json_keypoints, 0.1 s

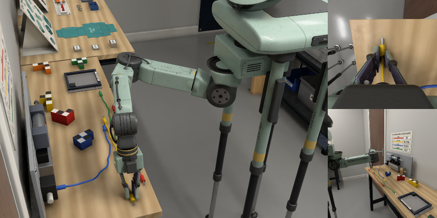R 647 243 22, 0 20 -98, 100 -2 0, 13. Base. Camera 860 1127 973, -28 -78 -57, -95 32 2
{"arm": {"points": [647.1, 218.9, 139.1, 631.1, 243.1, 21.5, 663.9, 242.5, 21.5]}, "base": [0.0, 0.0, 0.000]}

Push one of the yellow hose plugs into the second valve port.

{"arm": {"points": [648.1, 217.1, 157.0, 637.9, 241.8, 39.6, 657.9, 241.1, 39.4]}}
